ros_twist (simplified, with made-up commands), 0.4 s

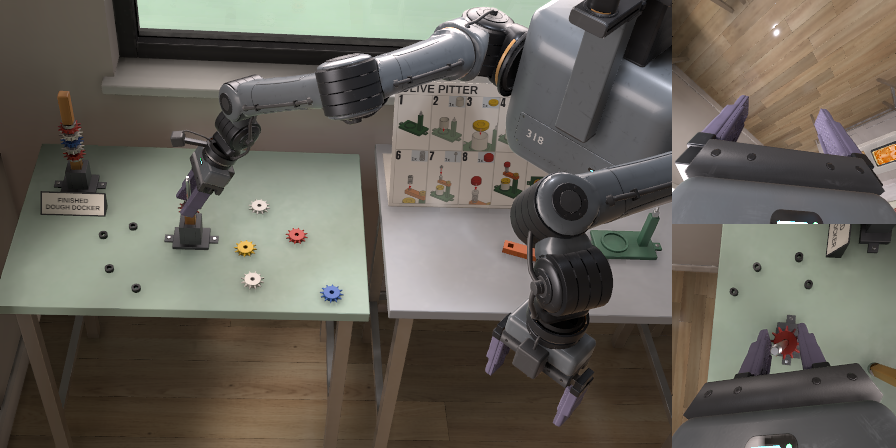R 482 -581 111, 45 -25 -86, -49 -87 0, 38. L 593 245 461, 0 0 -100, 0 100 0, 94. Base. Camera 1263 458 1390, -54 -44 -72, -69 72 7

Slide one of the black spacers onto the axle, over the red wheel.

right_twist: {linear: {x: 0.000, y: 0.000, z: 0.019}, angular: {x: 0.00, y: 0.00, z: 0.00}}
right_gripper: {position: 0.047}
left_twist: {linear: {x: 0.000, y: 0.000, z: 0.000}, angular: {x: 0.00, y: 0.00, z: 0.00}}
left_gripper: {position: 0.094}
cmd_vel: {linear: {x: 0.000, y: 0.000}, angular: {z: 0.000}}
